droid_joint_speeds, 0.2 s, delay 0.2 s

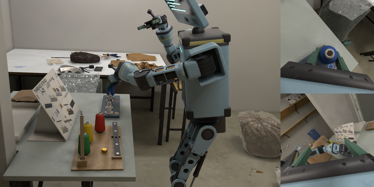R joints 34 59 31 125 -58 73 13, 325 -305 510, 48 87 -13, 77 -49 -41, 110. L joints 75 -11 -80 59 -138 54 34, 545 -208 98, 48 -44 -76, -66 -75 1, 49. Torso joints 512. Base. Camera 268 1682 724, 3 -94 -33, -100 -5 5

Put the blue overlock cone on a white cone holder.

[0.00, 0.00, 0.00, 0.00, 0.00, 0.00, 0.00, 0.00, 0.00, -0.02, 0.00, -0.03, 0.01, 0.01, -0.02, 0.65, 0.000, 0.000, 0.000, 0.00]
